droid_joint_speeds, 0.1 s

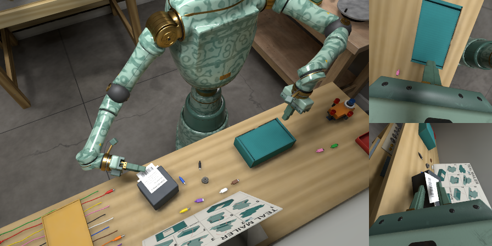R joints -1 45 29 55 156 -117 -140, 358 -515 81, 56 79 -24, 32 7 95, 30. L joints 81 33 -83 103 107 -94 7, 463 81 162, 9 -22 -97, -100 -1 -9, 0. Torso joints 418. Base. Camera 791 -535 1027, -48 24 -84, 47 88 -2

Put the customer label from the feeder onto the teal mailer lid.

[0.00, 0.00, 0.00, 0.00, 0.00, 0.01, 0.00, 0.73, 0.00, 0.00, 0.00, -0.01, 0.01, 0.00, -0.01, 1.00, -0.001, 0.000, 0.000, 0.00]
